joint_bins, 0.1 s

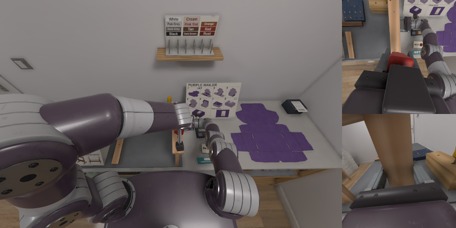R joints 11 117 5 13 -97 -97 -135, 531 -53 122, 1 100 -1, 100 -1 0, 70. L joints -54 -10 19 119 -35 34 68, 326 -49 445, 47 -10 -88, -22 -98 0, 46. Torso joints 853. Base. Head -1 53. Camera 17 -3 920, 60 -1 -80, -2 -100 0

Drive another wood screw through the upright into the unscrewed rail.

128 128 128 128 128 128 128 161 127 128 128 128 128 128 129 98 128 128 128 128 128 128
